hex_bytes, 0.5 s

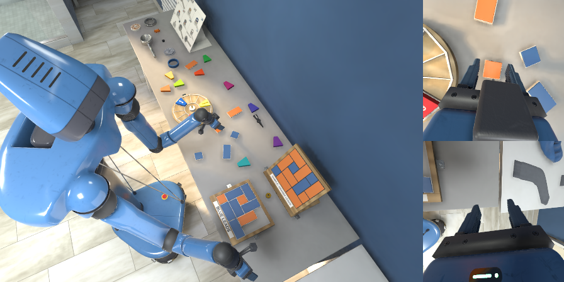R 125 1169 86, 46 87 -17, 53 -43 -73, 59. L 17 1309 899, 41 86 31, 60 0 -80, 59. Base. Camera 2178, -2 86 51, 100 2 0

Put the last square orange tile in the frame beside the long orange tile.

8008008008008008005EA7E480282C8087FB7E85EA800800800
